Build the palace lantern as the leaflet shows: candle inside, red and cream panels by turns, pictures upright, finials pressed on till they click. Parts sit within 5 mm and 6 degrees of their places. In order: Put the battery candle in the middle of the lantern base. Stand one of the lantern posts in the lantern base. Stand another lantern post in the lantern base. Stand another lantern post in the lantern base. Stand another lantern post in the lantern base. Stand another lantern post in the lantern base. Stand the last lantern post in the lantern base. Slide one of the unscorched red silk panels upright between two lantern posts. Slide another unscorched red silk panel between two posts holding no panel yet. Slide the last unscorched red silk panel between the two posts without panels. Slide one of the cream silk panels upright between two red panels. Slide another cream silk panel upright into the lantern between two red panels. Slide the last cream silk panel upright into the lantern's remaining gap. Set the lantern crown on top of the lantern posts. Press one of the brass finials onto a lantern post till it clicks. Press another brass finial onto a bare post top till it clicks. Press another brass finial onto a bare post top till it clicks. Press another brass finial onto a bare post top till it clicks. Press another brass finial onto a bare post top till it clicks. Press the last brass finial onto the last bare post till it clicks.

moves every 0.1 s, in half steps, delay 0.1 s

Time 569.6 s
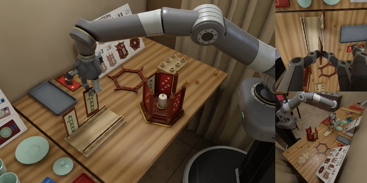C544 R459680441493600507434491575001t500486675i530601674m500510678r470601674e562590425

R606488504500542498500
R614490502500546498500
R614494502500548498500
R614500504500550498500
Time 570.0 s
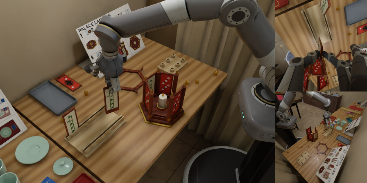C544 R486678442496600508467491594001t500486675i530600674m500510678r470600675e580573421

R614502504500550498500
R616504504500548498500
R614506504502544496500
R608512504502540496500
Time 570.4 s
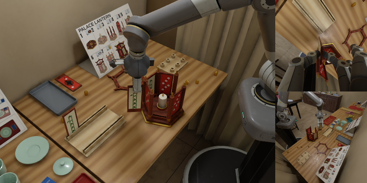C544 R512679443499600509503491600001t500486675i530600674m500510678r470600675e597562421

R602520504500534498500
R580528504500524498500
R548532502500514498500
R518526500502508498500
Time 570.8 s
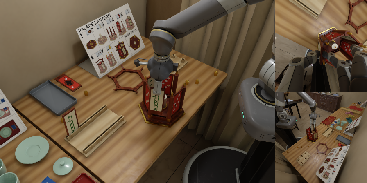C544 R529684443501600508522492597001t500486675i530600674m500510678r470600675e607558423

R506512500
R502502500500500498500
hold
hold
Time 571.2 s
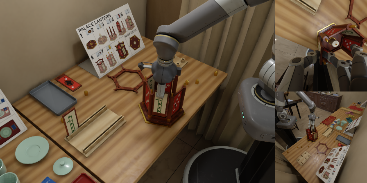C544 R530686443502600509523491597001t500486675i530600674m500510678r470600675e607558422

hold
R502504512
R504510524
R506516522
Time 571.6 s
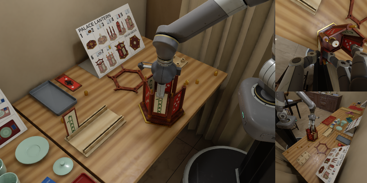C544 R530687445502600509523491597001t500486675i530600674m500510678r470600675e606559423

R506522514
R502522506
R500520502
R500520502
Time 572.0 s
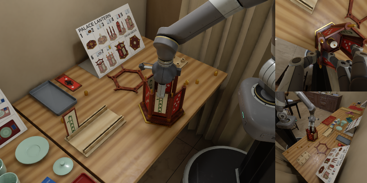C544 R531692448502600509523491597001t500486675i530600674m500510678r470600675e603560422

R500520500
R500518500e488506490
R500516500
R500510500
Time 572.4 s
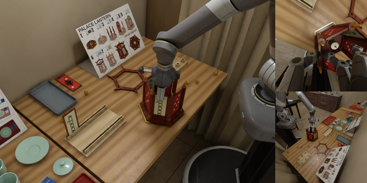C544 R531696448502600509523491597001t500486675i530600674m500510678r470600675e600561421

R500504500
hold
hold
Rt500503499i500499500m500495498
Rt500500501i500501500m500499500
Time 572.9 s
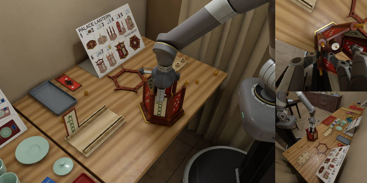C544 R531697448502600509523491597002t500486675i530600674m500511678r470600675e600561421

Rt500498500i500501500m500501500
Rt500497500m500503500
Rt500496499i500499500m500504499
Rt500494500i500506496m500507500r500507496
Rt500496500i500515490r500514491
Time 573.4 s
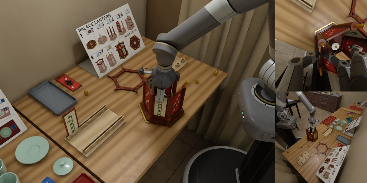C544 R531697448502600509523491597012t500481675i530603673m500516678r470603673e599561421

Ri500518488r500518488
R500494500i500516488r500516488
R500482500i500510492r500511491
R500470500i500505495r500507494
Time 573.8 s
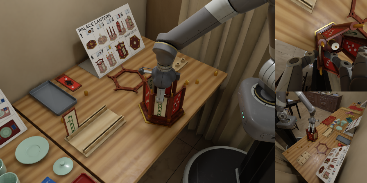C544 R531695448502600509523491597016t500479675i530620661m500519678r470620661e601561421

R500464500i500505496
R500470500i500504496
Rr500501499
R500498502i500505496
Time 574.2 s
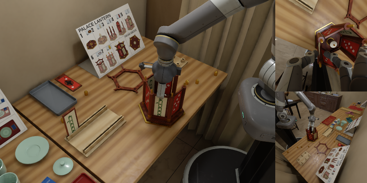C544 R531689448502600509523491597016t500479675i530621660m500519678r470624657e605559422

Ri500503497
Ri500504496
R500496500i500501499
R500482500e500482500
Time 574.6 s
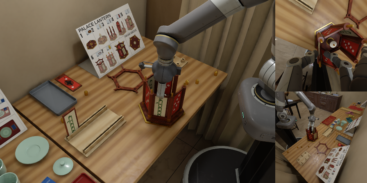C544 R531689448502600509523491597016t500479675i530625657m500519678r470625657e605559422

R500466500e500464500
R500456500e502456500
R500456500e504458500
R500462500e500460500
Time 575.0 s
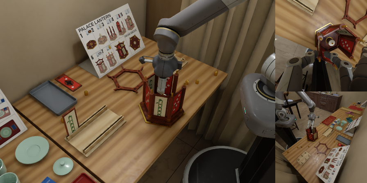C544 R531680448502600509523491597016t500479675i530625657m500519678r470625657e605550422

R500476500e494468498
Re496486498
hold
hold
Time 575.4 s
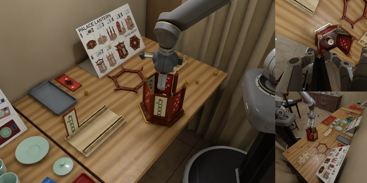C544 R531677448502600509523491597016t500479675i530625657m500519678r470625657e604547422

hold
R500498500
B502500503
B507500516
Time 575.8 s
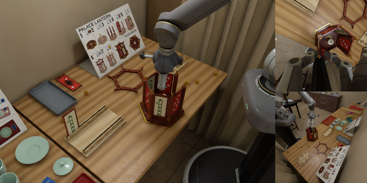C544 R531677447502600509523491597016t500479675i530625657m500519678r470625657e604547422

B514500534
B520501547
R498500496 B522501550
R500500498 B519501542
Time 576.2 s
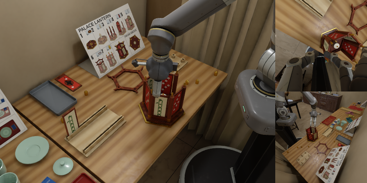C544 R520677430501600509509491599016t500479675i530625657m500519678r470625657e598547417

B513500527
hold
R501498504
hold
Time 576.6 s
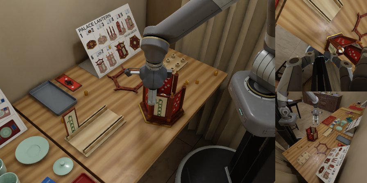C544 R518677427501600509506491599016t500479675i530625657m500519678r470625657e595547414

R500500500
hold
hold
hold
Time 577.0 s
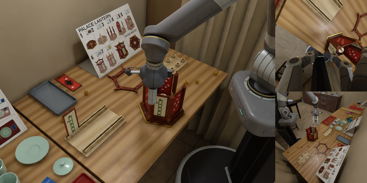C544 R518677427501600509506491599016t500479675i530625657m500519678r470625657e595547415

R478492500500496500500t500498500m500502500
R449486499500488500500
R419488498500480500500
R395492496500472500500
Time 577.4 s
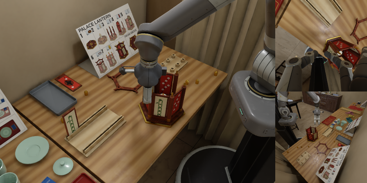C544 R508675427500600509497491600020t500478676i530625657m500521678r470625657e589549413

R383496496500466500500
R379498497500462500500
R377498497498458502500
R375500496498456502500
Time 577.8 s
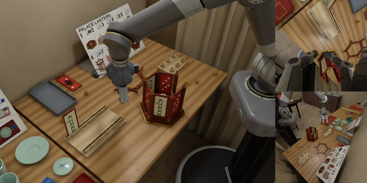C544 R478674426498600508465491593020t500477676i530625657m500521678r470625657e570560411

R374502498500456502500
R377506497499458504500
R387512498499462504500
R395518498500466502500
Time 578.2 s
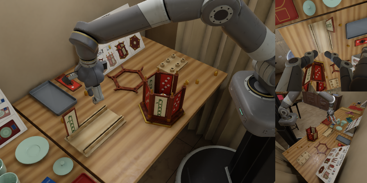C544 R455675425496600508440491580020t500477676i530625657m500521678r470625657e552577414

R405528498498470502500
R417540498497474504500
R429546500499478504500
R454548498499484504500
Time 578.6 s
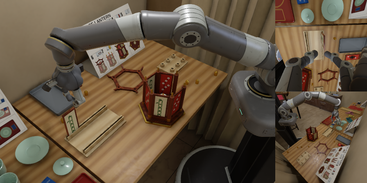C544 R435685424494600506424492565020t500477676i530625657m500521678r470625657e537600419

R478544500500490502500
R492522501
hold
hold
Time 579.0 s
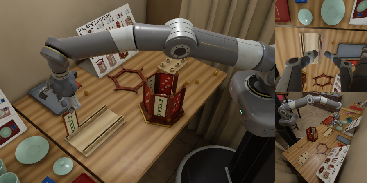C544 R433689425494600505422492562020t500477676i530625657m500521678r470625657e535606420

R500504500
R500520498
R500536498
R500544498
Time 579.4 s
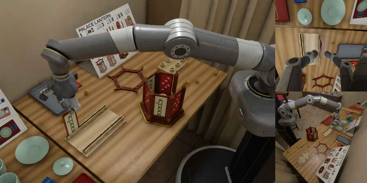C544 R433695424494600505422492563020t500477676i530625657m500521678r470625657e535607420

R500538500
R500522500
hold
hold
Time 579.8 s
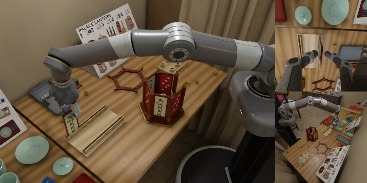C544 R433699424493600505422492563020t500477676i530625657m500521678r470625657e534609419

Rt500503500m500496500
Rt500504500m500495500
Rm500495500
Rt500504500m500495500
Rt500504500m500495500
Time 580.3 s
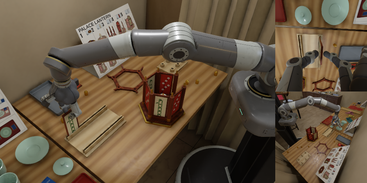C544 R433699424493600505422492563012t500481675i530625657m500516678r470625657e534609419

Rt500504500m500495500
Rt500504500m500495500
Rt500504500m500495500
Rt500499500m500498499
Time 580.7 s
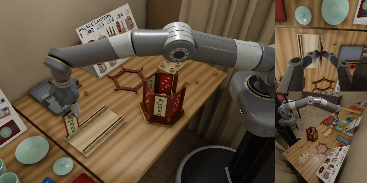C544 R433699424493600505422492563003t500485676i530625657m500511679r470625657e534609419

Rt500502499i500498502m500494497r500498502
Rt500505497i500493506m500490495r500493506
Rt500508497m500489495
R500498500t500507497i500492506r500493506
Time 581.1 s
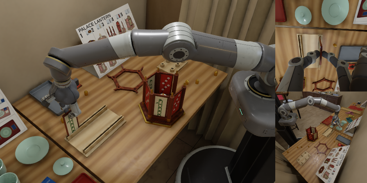C544 R433699424493600505422492563002t500485675i530619662m500510678r470620661e534609419

R500484500i500492506r500492506
R500468500i500492506r500492506
R500456500i500492505r500492506
R500456500i500492505r500492505
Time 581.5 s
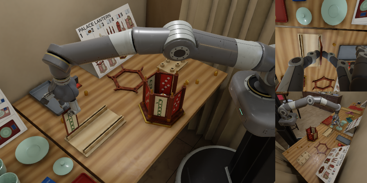C544 R433691424493600505422491563001t500485675i530609669m500510678r470611668e535606420

R500472500i500492505
R500490500500500500500i500492505r500497502
Ri500493504r500496502
hold
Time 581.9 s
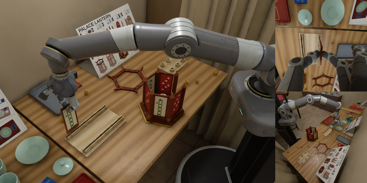C544 R433689424493600505422491563001t500485675i530601674m500510678r470606672e535605420

Rr500497501 B500500499
Ri500498501r500497501 B495500489
Rr500496502 B487500471
R503498507r500495502 B480501454
